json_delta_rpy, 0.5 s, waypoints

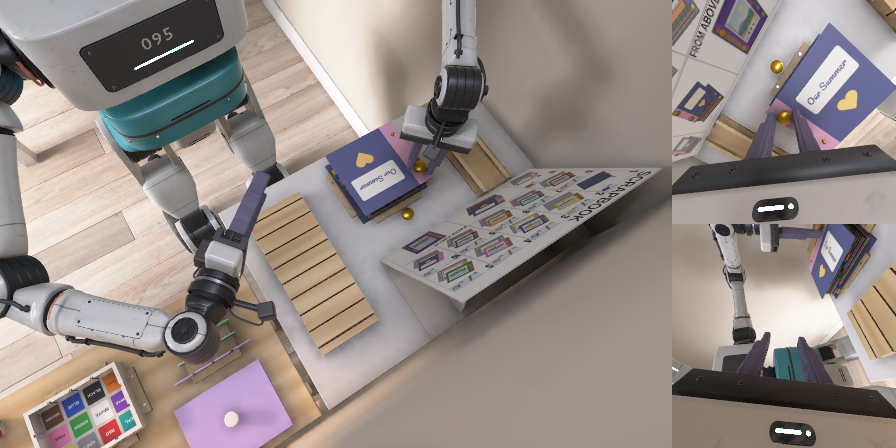R 371 17 213, -62 76 -18, -1 -24 -97, 50. L 449 346 72, 0 1 -100, -75 -66 0, 32. Base. Camera 664 -62 859, -25 22 -94, 57 82 4

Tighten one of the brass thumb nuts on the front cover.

{"right": {"position": {"x": 0.0, "y": 0.1, "z": 0.2}}, "left": {"position": {"x": 0.2, "y": 0.2, "z": -0.1}, "rotation": {"roll": -0.1, "pitch": 0.0, "yaw": 67.8}}, "base": {"forward": 0.1, "left": 0.0, "turn_left": 0.0}}
